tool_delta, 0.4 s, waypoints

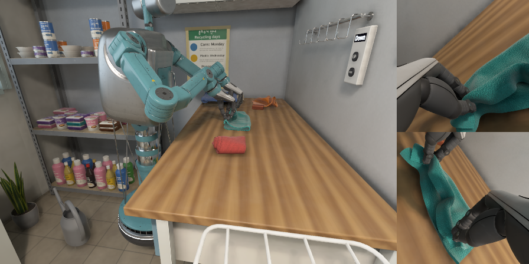R 128 275 916, 6 100 2, 96 -6 26, 0, tips 14 41 125, 21 46 124, 6 50 126. L 195 271 1080, 0 100 0, -100 0 5, 1, tips 16 -34 125, 22 -50 126, 7 -50 126. Base. Camera 1163, -1 36 93, 100 2 0

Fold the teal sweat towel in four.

R490504494504500492500t506537480i497479487m499487493 L500496506499500502499t504460480i496526487m498513492 B500500500
